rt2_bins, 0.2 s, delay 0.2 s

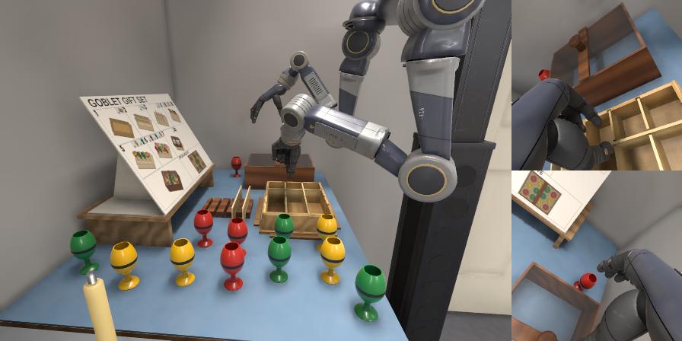R 383 -277 253, 0 0 -100, 100 0 0, 96, tips 15 -12 123, 21 106 124, 4 106 125, -13 107 122, -28 104 102. L 306 -48 117, 1 -9 -100, -20 98 -9, 11, tips 15 -29 124, 15 -66 126, 7 -43 72, -10 -40 64, -21 -40 58. Base. Camera 340 719 364, 9 -95 -30, -100 -9 -1

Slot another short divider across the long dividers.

0 128 128 128 128 128 128 0 128 128 128 128 128 128 128 128 128 128 128 128 128 128 128 142 132 129 128 128 157 225 128 128 128 128 128 128 128 128 129 128 128 128 128 128 128 128 128 128
